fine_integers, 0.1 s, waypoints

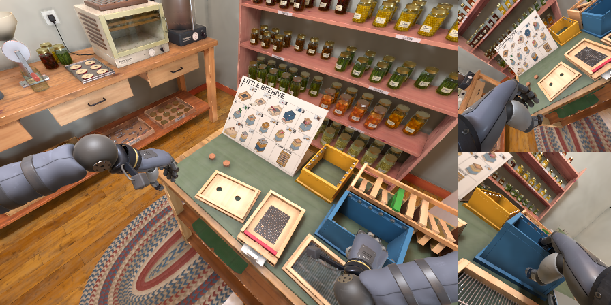R 319 -411 886, 29 -38 -88, 58 -66 48, 28, tips 15 25 125, 21 68 125, 4 68 126, -12 69 122, -28 71 109. L 501 128 1043, 0 0 -100, -71 71 0, 24, tips 15 -27 124, 21 -66 125, 4 -66 125, -12 -67 122, -28 -68 109. Base. Camera 130 -9 1530, 69 -8 -72, -12 -99 0
31854,-41088,88623,24914,9266,1927,2766,1470,2517,12469,2103,6757,12498,384,6808,12561,-1233,6881,12153,-2789,7058,10926,50091,12791,104327,-12034,29010,-11,2357,1466,-2729,12444,2120,-6587,12505,363,-6586,12504,-1242,-6690,12171,-2798,-6825,10920,0,0,0

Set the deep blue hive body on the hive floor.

31842,-41109,88677,25063,9301,1864,1589,1470,3217,12469,2103,6357,12598,384,6208,12561,-1233,6381,12153,-2789,6558,10926,50034,12788,104276,-11968,28920,-127,2322,1465,-2758,12438,2118,-6591,12504,365,-6590,12501,-1239,-6660,12168,-2791,-6783,10917,2,0,4
